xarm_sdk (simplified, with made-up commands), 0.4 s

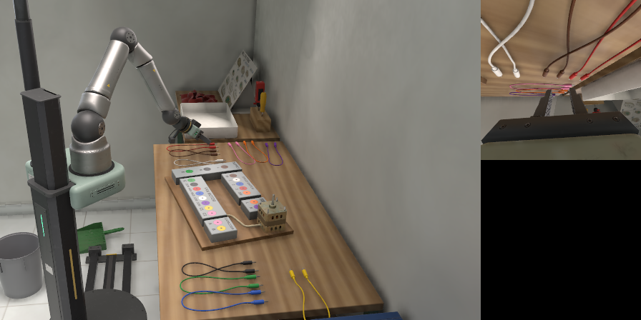R 597 -65 931, 73 -23 -64, 30 95 0, 34. Base. Camera -908 -1419 1805, 72 55 -43, 62 -78 5
arm.set_servo_cartesian([597.4, -65.3, 931.1, 180.0, 49.9, 162.6])
arm.set_gripper_position(262)
base.move(0.0, 0.0, 0.0)

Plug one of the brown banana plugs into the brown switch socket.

arm.set_servo_cartesian([615.2, -69.6, 905.7, 179.9, 49.8, 162.6])
base.move(-0.1, 0.0, 0.0)
